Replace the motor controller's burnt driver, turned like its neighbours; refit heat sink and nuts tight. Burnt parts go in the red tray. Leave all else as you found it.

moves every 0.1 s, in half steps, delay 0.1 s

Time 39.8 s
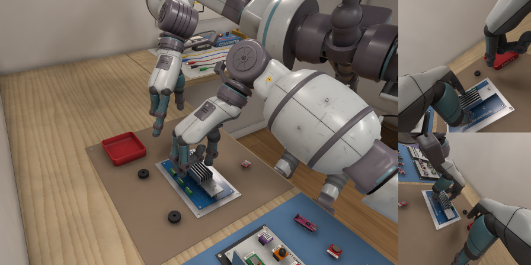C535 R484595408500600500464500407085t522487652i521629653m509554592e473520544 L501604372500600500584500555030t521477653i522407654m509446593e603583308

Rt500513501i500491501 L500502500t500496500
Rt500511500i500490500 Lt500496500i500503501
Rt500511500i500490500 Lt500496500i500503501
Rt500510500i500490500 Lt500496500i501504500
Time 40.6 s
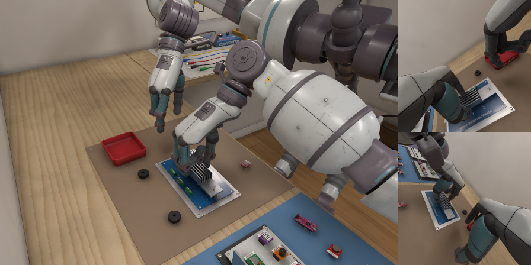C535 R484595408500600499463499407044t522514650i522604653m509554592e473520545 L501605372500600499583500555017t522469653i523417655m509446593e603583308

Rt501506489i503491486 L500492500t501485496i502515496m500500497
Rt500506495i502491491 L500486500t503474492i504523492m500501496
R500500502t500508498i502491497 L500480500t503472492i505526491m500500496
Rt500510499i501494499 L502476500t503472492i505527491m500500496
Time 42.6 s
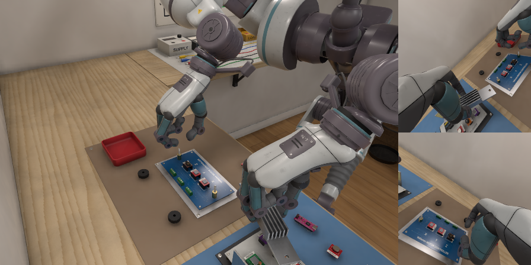C535 R494597383500600500416500445011t524536633i526580635m509554593e471494494 L531590327500600500597500524014t521467653i523419655m509445579e658577299

R506522489500504502500e482528473
R512546479500508502500e464560448
R511560477502510500500e457580444
R508558482500508500500e460580457
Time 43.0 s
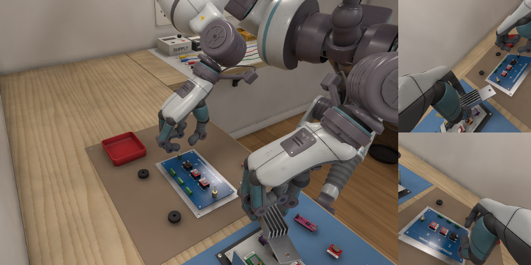C535 R495602381500600500415499448011t524536633i526580635m509554593e468500489 L531590328500600499597500524014t521467653i523419655m509445579e658577299

R507546492500504500500e475556471
R504532499e488532482
R502516502
hold
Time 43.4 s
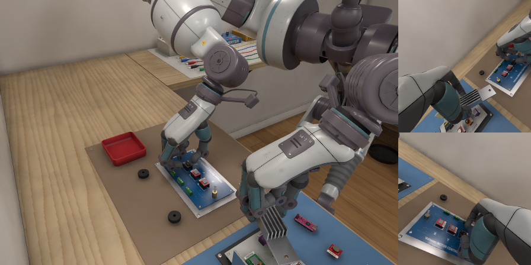C535 R496611379500600500413500451011t524536633i526580635m509554593e462512482 L531590328500600500597500524014t521467653i523419655m509445579e658577299

hold
R500500500
Rt500503500i500498500
R502498498t500506500i500495500
R502498498500502500500
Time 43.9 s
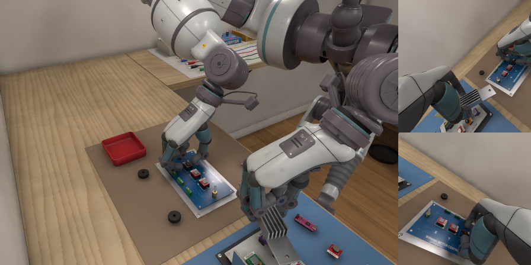C535 R496612379500600500413500451009t524537633i526579635m509554593e462513482 L531590328500600500597500524014t521467653i523419655m509445579e658577299

R502498498t500500499i500495500
Rt500498499i500495500
Ri500495500
Ri500495500
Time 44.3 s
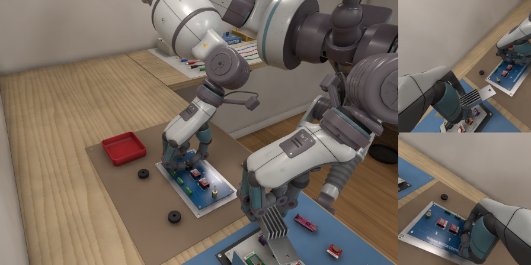C535 R497612378500600500412500452004t524538633i527572635m509554593e462512481 L531590327500600500597500524014t521467653i523419655m509445579e658577299

Ri500495500
Rt500501500i500500499
Rt501505499i501497498m500500499 Lt505473492m500499500
Rm500500497
R500498500t501505499i501496498m500500496
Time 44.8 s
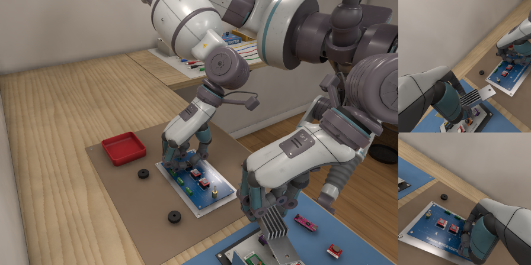C535 R497612378500600500412500452002t524539633i527570635m509554592e462512481 L531590328500600500597500524015t522467653i523419655m509444579e658577299

R500496500m500500496
R500494500t500505499i500495498m500500497
R500492500i501494497m500500497
R500490500t500507498i501493497
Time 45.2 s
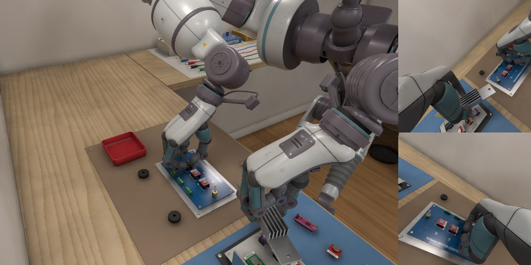C535 R497612378500600500412500452002t524540634i527570636m509554587e462512481 L531590327500600500597500524015t523467653i523419655m509444579e658577299

R500486500t501508497i502492496m500500498
R500484500
R500482500t501510495i502490495m500500498
R500484500t500509496m500500498
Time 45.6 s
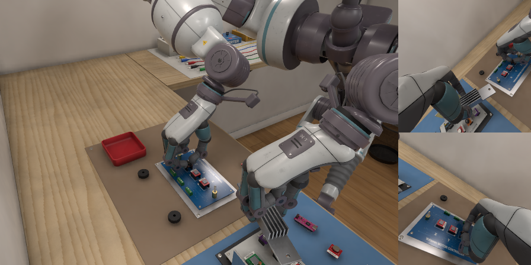C535 R497610378500600500412500452000t525542634i528568637m509554585e462511481 L531590327500600500597500524015t523467653i523419655m509444579e658577299

R500484500t500510496i501489494m500500498 Lt502473492
Rt501511495i501489493m500501498
Ri502488493
hold
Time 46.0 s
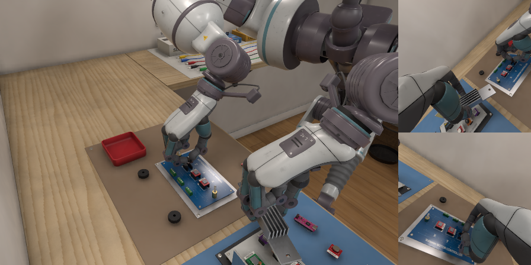C535 R497608379500600500412500452000t524542634i527568637m509555582e463510482 L531590328500600500597500524015t522467653i523419655m509444579e658577299

Rt502512494i503487492m500500498
R500496502
R498480502t501511495i501488493m500500498
R493462504500496500500i499489493m500500498
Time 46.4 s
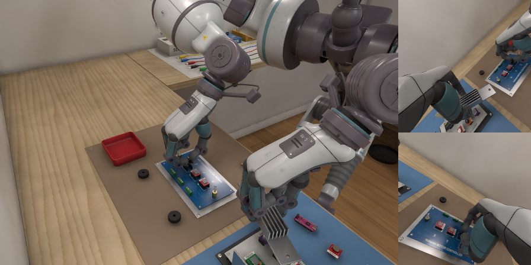C535 R497607379500600500412500452000t525542634i530568637m509555581e463510482 L531590327500600500597500524015t522467653i523419655m509444579e658577299

R468460513501480496500t501509496i501490493
R442470523503462493500i502490494
R419484534505450493500t502509496e486552634 L498498502
R412494538507446492500i502491494
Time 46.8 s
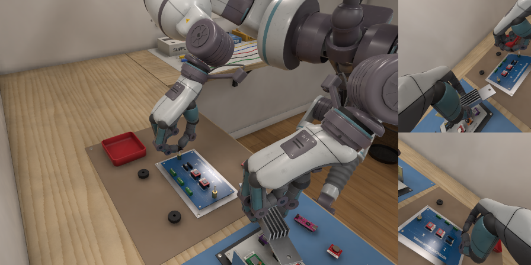C535 R489600382502600503423503436000t524542634i527568637m509555579e463511497 L531590327500600500597500524015t522467653i523419655m509444579e658577299

R412498536507446492500t502509496
R417498530505446493500
R419500532507446494500
R419500532507448496500t501508496i500492495e499540543
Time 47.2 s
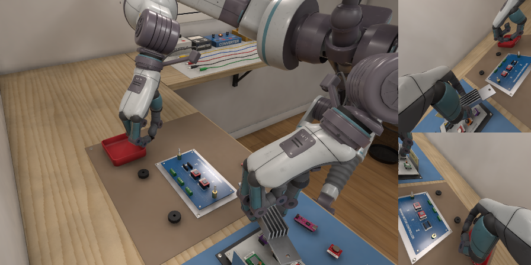C535 R470600390505599510455511412000t524542634i529567637m509555579e462522519 L531590327500600500597500524015t522467653i523419655m509444579e658577299

R425508531508452498500e496538529
R434520527506456499500
R457528518506470499500
R479530509504486499500
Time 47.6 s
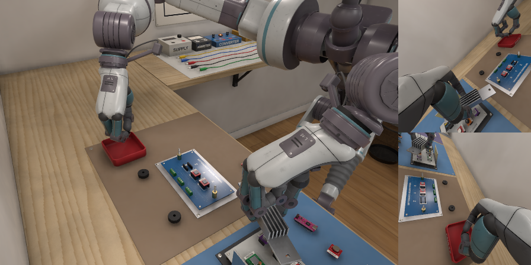C535 R455602396502599516487516402000t524541634i527567637m509555579e461529526 L531590328500600500597500524015t522467653i523419655m509444579e658577299

R495522503
hold
hold
hold
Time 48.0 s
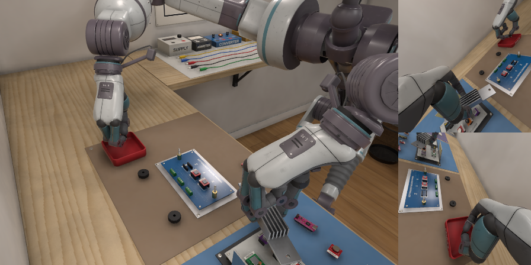C535 R454606397502598517490517402000t524541634i527567637m509555579e461531526 L531590327500600500597500524015t522467653i523419655m509444579e658577299

R500512500500498502500
R498522500
R500526500
R500524500
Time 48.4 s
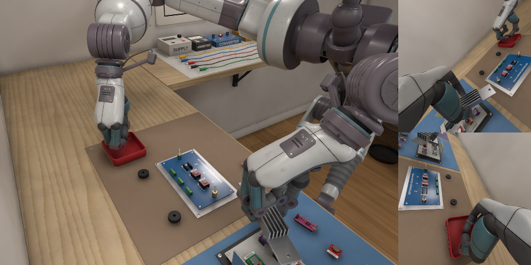C535 R454609397501598518491518402000t524541634i527567637m509555579e461531525 L531590327500600500597500524015t522467653i523419655m509444579e658577299

R500522500498500500500
R500520500
hold
R500504500
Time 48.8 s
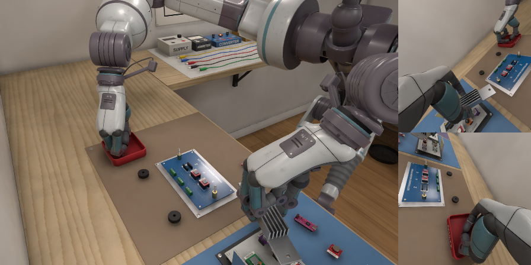C535 R454613397501599517491517402000t524541634i527568637m509555579e460533525 L531590328500600500597500524015t522467653i523419655m509444579e658577299

hold
hold
Rt501507498i501494497
Rt500502499i500498499
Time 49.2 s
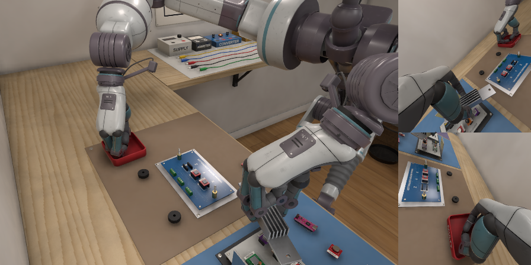C535 R454613397501599517491517402000t524541634i527568637m509555579e460533525 L531590327500600500597500524015t522467653i523419655m509444579e658577299

Rt500499500i500501500
hold
Rt500498500i500501500
Ri500502500
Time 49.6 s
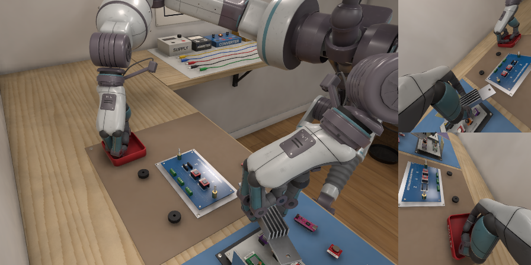C535 R454613397501599517491517402001t523541634i527568637m509555579e460533525 L531590327500600500597500524015t522467653i523419655m509444579e658577299

Rt500496500i499504500
Rt501492500i499508499m500499504
Rt501489501i499511499m500499508
Rt500495500i499508499m500498509
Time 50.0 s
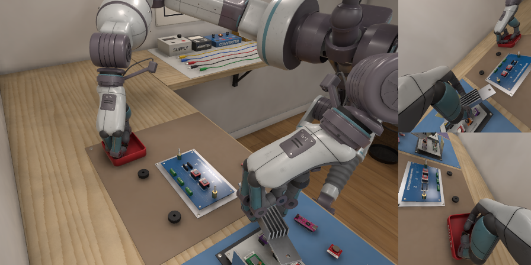C535 R454613397501599517491517402010t524535634i527575636m509555581e460533525 L531590327500600500597500524015t522467653i523419655m509444579e658577299

Rt500501500m500500508
Rt500504499i500501500m500501506
Rt500504499m500500503
Rt500503500m500501503
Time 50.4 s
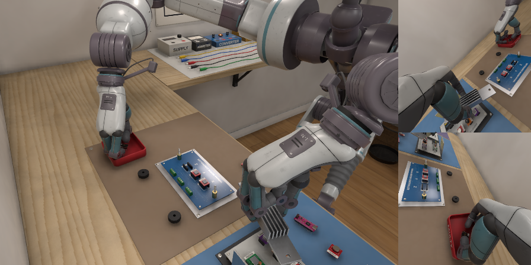C535 R454613397501599517491517402013t524534633i526580635m509554591e460533525 L531590328500600500597500524015t522467653i523419655m509444579e658577299

R500496500
R500476500t500501500m499501502
R504454499
R522442495500494500500m500499500
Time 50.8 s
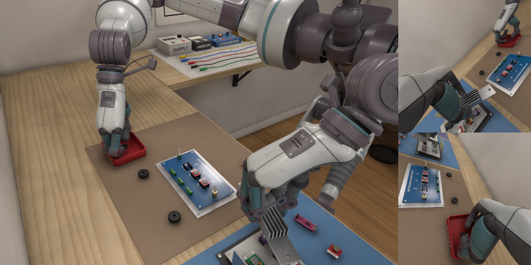C535 R454610397501599517491517402011t524536633i526580635m508555594e460532525 L531590327500600500597500524015t522467653i523419655m509444579e658577299

R545444492498486500500
R573464486496478499500m500500499e502492498
R595486484496472499500e497498488
R604498481494468499500e496496482
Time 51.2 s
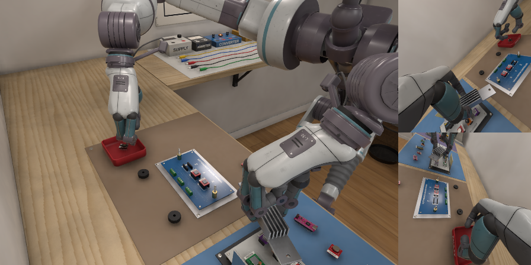C535 R465601395499599515502515401011t524536633i526580635m508554593e461529526 L531590328500600500597500524015t522467653i523419655m509444579e658577299

R606498481493468497500e495494478
R609498483493468497500e494494475
R607500483493470497500e494494471
R606500481493468495500e493494460
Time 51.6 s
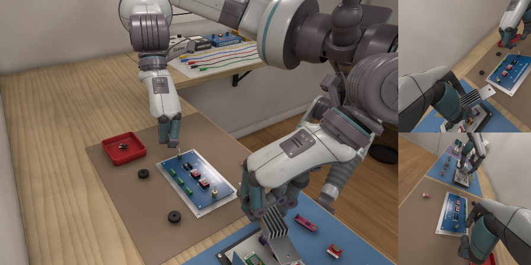C535 R488600391496599510526510404011t524536633i526580635m508555593e460528521 L531590328500600500597500524015t522467653i523419655m509444579e658577299

R606498481493468495500e493492459
R606500481495468495500e493490448 Lt502473491
R606498481495470495500e492492444
R606498481494470493500e493492440
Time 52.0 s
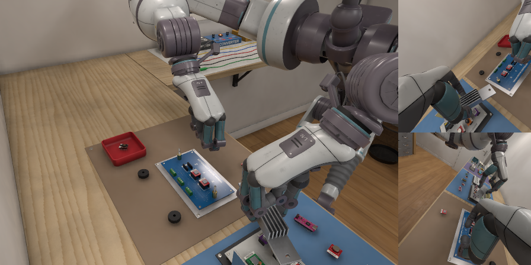C535 R510600386496600505548506412011t524536633i526580635m508555593e459525512 L531590328500600500597500524015t522467653i523419655m509444579e658577299

R602502482494470493500e494494436
R589518485495472495500
R571534487495478495500
R541542491497488497500
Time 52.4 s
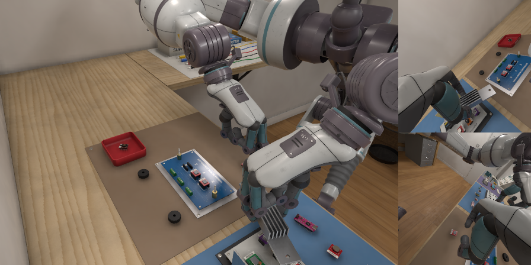C535 R531602383498600501565502424011t524536633i526580635m508555593e458523498 L531590327500600500597500524015t521467653i523419655m509444579e658577299

R516540497
R504524501500498498500
R500508502
hold
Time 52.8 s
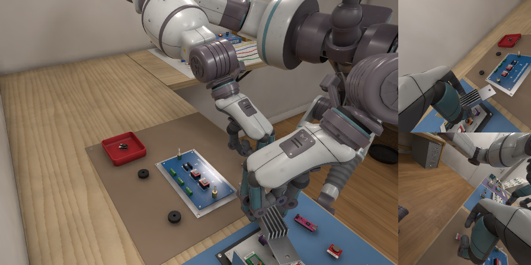C535 R535609382500600500568500427011t524536633i526580635m508555593e457525492 L531590327500600500597500524015t521467653i523419655m509444579e658577299

hold
R498516502
R499530506
R499534506
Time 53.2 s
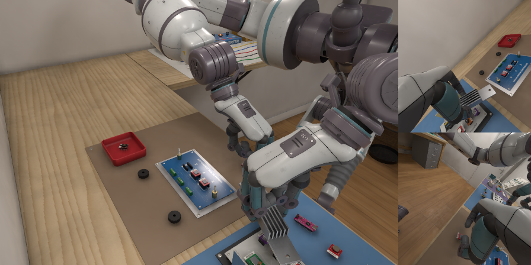C535 R534611382500600500568500427011t524536633i526580635m508555593e457526492 L531590327500600500597500524015t521467653i523419655m509444579e658577299

R499528504
R500516502
hold
hold
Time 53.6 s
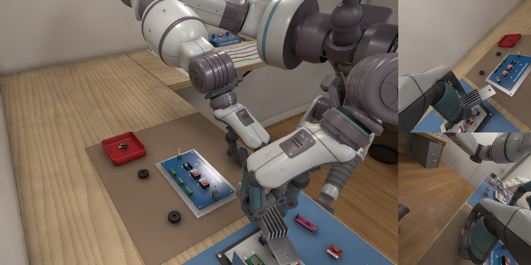C535 R534615383500600500568500427011t524536633i526580635m508555593e456528492 L531590327500600500597500524015t521467653i523419655m509444579e658577299

Rt500501500i500498500
Rt500504500i500495500
hold
Rt500503500i501495500
Rt500502500i501495500
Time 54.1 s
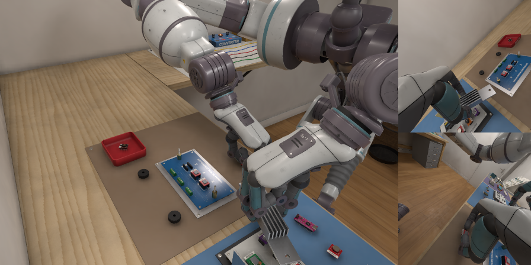C535 R534615383500600500568500427005t524539633i526576636m508555593e456528492 L531590327500600500597500524015t521467653i523419655m509444579e658577299

Rt500502500i501495500
Rt500503500i500495500
Rt500499500i500499500
Rt500502498i500497498m500500499
Rm500500497
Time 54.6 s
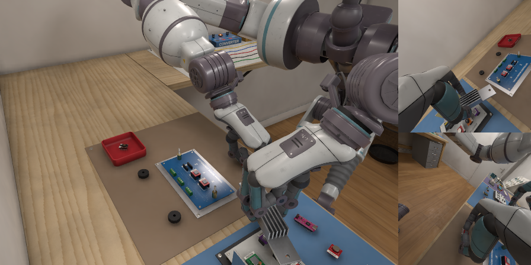C535 R534615383500600500568500427002t524541634i527572636m508555593e456528492 L531590327500600500597500524015t521467653i523419655m509444579e658577299

Rt501504498i501496498m500500496
R500500500t501504499
Rt501505499i501495498m500500497
Rm500500497
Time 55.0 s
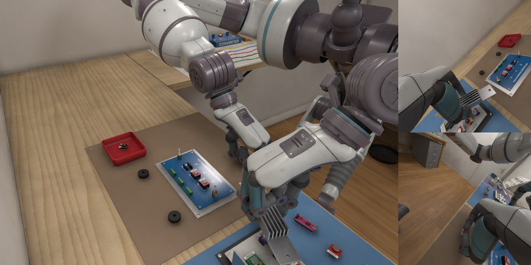C535 R534615383500600500568500427002t524541633i527571635m508555589e456528492 L531590327500600500597500524015t521467653i523419655m509444579e658577299

Rt501506498
Ri501494497m500500498
hold
Rt501507497i501493496m500500498
hold
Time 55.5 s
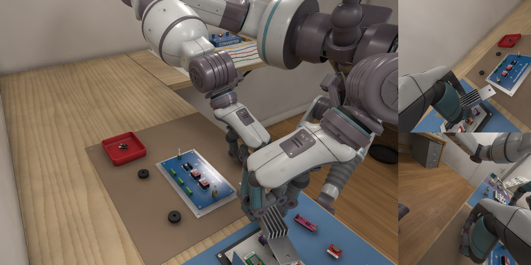C535 R534615383500600500568500427001t524541633i527571636m508555585e456528492 L531590327500600500597500524015t521467653i523419655m509444579e658577299

R500498500t501508497i502492496m500500497
R500492500
R500474500t501510496i502490495
R498454500t501510496m500500498e503490516
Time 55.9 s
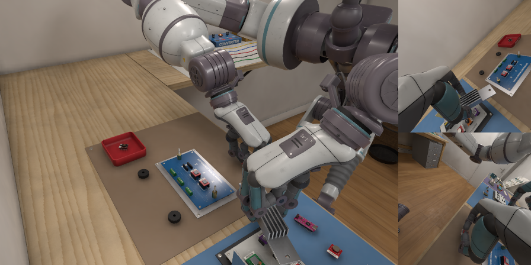C535 R534614383500600500568500427001t525541633i528571636m508555582e456527492 L531590327500600500597500524015t521467653i523419655m509444579e658577299

R494438499500494500500e502496518
R483436498500482500500t501512495i501488494m500501498e499504515
R466454495500464498500
R451478492500448498500
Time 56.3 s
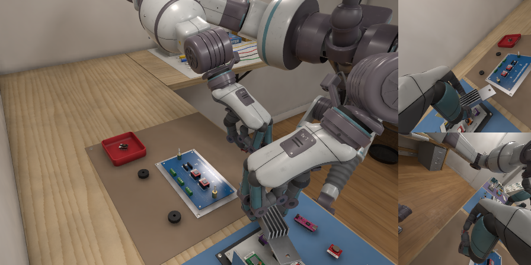C535 R532601383499600499575500433001t524541634i527571636m508555580e457526495 L531590328500600500597500524015t521467653i523419655m509444579e658577299

R443496492502440500500
R441502492502438500500
R443502492502438500500
R443502492500438500500
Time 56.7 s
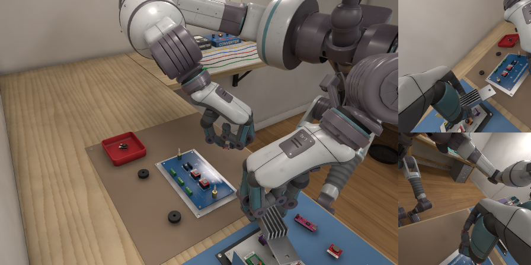C535 R520600382501600499596499471002t524541634i527571636m508556580e454535491 L531590327500600500597500524015t521467653i523419655m509444579e658577299

R443502492500438502500m500500499
R443504492502438502500e501518438
R443506492502438502500
R445510493502440502500
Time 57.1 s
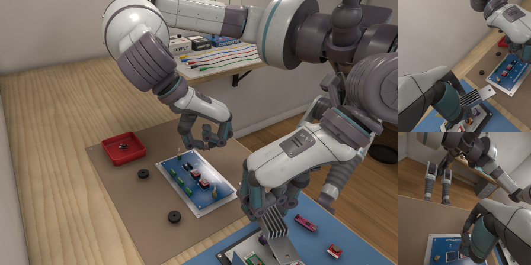C535 R507600380501600499599499516002t524541634i527571636m508556579e454539481 L531590328500600500597500524015t521467653i523419655m509444579e658577299

R456522493501450504500
R468538495501464504500
R481544498501480504500
R492538500
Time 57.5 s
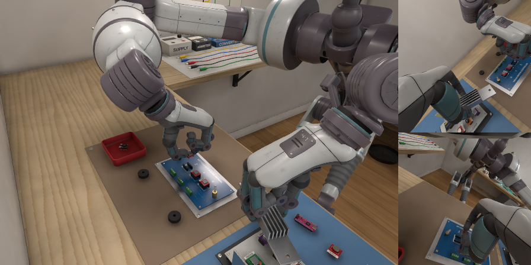C535 R499605379501600499588500547002t524541634i527571636m508556579e455542471 L531590327500600500597500524015t521467653i523419655m509444579e658577299

R498522500
hold
R502500500
hold
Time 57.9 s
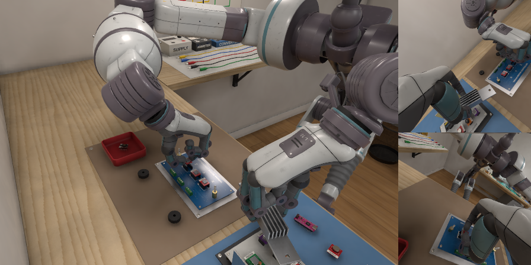C535 R498609379500600500588500548002t524541634i527571636m508556579e455544469 L531590328500600500597500524015t521467653i523419655m509444579e658577299

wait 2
R500502500
R500504500
R500506500
hold
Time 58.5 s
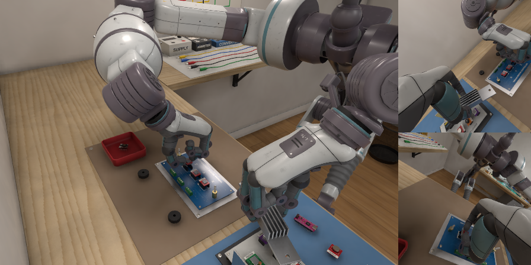C535 R498609379500600500588501548002t524541634i527571636m508556579e455544469 L531590327500600500597500524015t521467653i523419655m509444579e658577299

R500506500
R500510502
R500512502
R500514500
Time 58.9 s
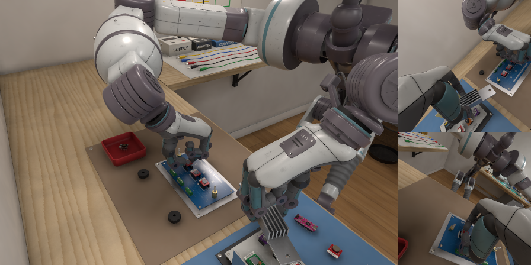C535 R498610379500600499588501548002t524541634i527571636m508556579e455544469 L531590328500600500597500524015t521467653i523419655m509444579e658577299

R500514500
hold
hold
R500508502
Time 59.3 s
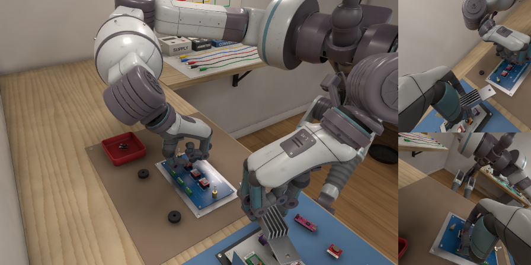C535 R498611379499600499588501548002t524541633i527571636m508556579e455545469 L531590328500600500597500524015t521467653i523419655m509444579e658577299

hold
hold
R500512500t502517492i503484490
R500518500t503520490i504482488
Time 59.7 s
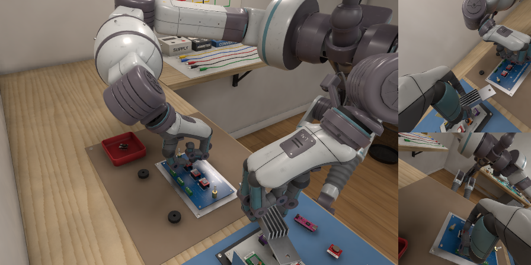C535 R498611379499600499588501548002t524541633i527571636m508556579e455544469 L531590327500600500597500524015t521467653i523419655m509444579e658577299

R500522502i502482488
R498526502i499483490
R500526500
R500528500e498522498
